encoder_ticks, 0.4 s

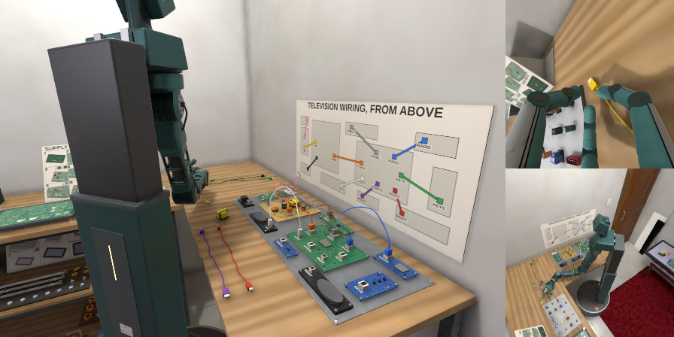R joints -22 14 79 97 -51 86, 524 361 847, 25 80 -54, -16 -52 -84, 27, tips 0 -22 153, 19 11 152, -19 11 152. Torso joints 629. Base. Camera -535 -575 1294, 87 39 -28, 40 -92 -5
1802,2208,2945,3154,1468,3031,27,0,-22,153,19,11,152,-19,11,152,629,0,0,2048

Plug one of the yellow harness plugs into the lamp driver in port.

1758,2262,2806,3237,1502,2907,27,0,-23,152,18,10,152,-19,11,152,629,0,0,2048
